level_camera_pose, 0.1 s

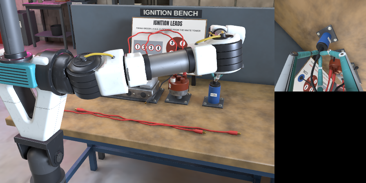R 358 553 1275, -5 84 55, -98 6 -19, 8, tips 0 -13 197, 4 2 195, -12 7 198. Base. Camera 699, -2 43 90, 100 4 0
R590638569495584555402506481008t500500500i500500500m500500500 B500500500

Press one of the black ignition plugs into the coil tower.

R589638569494584554402506481020t499524491i478488489m529483485
